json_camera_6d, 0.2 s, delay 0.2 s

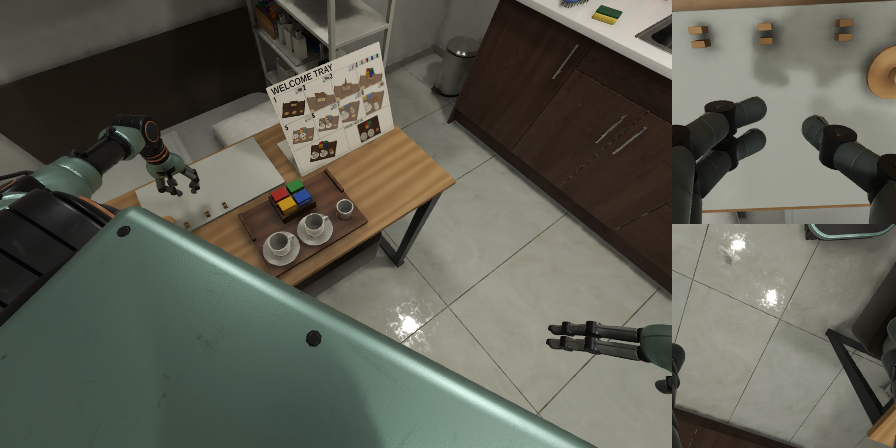R 409 203 415, 0 48 88, -89 -40 22, 126, tips 0 -75 146, 12 74 147, -12 74 147. L -459 -104 851, 0 47 88, -88 42 -23, 22, tips 0 20 145, 12 -19 147, -12 -19 146. Base. Camera 801, -1 -47 -88
{"right": {"position": [0.409, 0.203, 0.415], "rotation": [-0.458, 0.781, -0.424, -0.889, -0.403, 0.218], "gripper": 0.126, "thumb": [0.000, -0.075, 0.146], "index": [0.012, 0.074, 0.147], "middle": [-0.012, 0.074, 0.147]}, "left": {"position": [-0.459, -0.104, 0.851], "rotation": [0.474, 0.778, -0.412, -0.880, 0.417, -0.226], "gripper": 0.022, "thumb": [0.000, 0.020, 0.145], "index": [0.012, -0.019, 0.147], "middle": [-0.012, -0.019, 0.146]}, "base": [0.000, 0.000, 0.000]}

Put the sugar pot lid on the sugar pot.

{"right": {"position": [0.395, 0.208, 0.405], "rotation": [-0.457, 0.788, -0.412, -0.889, -0.399, 0.224], "gripper": 0.126, "thumb": [0.000, -0.075, 0.146], "index": [0.012, 0.074, 0.147], "middle": [-0.012, 0.074, 0.147]}, "left": {"position": [-0.469, -0.098, 0.847], "rotation": [0.474, 0.776, -0.416, -0.880, 0.424, -0.212], "gripper": 0.023, "thumb": [0.000, 0.021, 0.145], "index": [0.012, -0.020, 0.147], "middle": [-0.012, -0.020, 0.146]}, "base": [-0.042, 0.015, 0.087]}
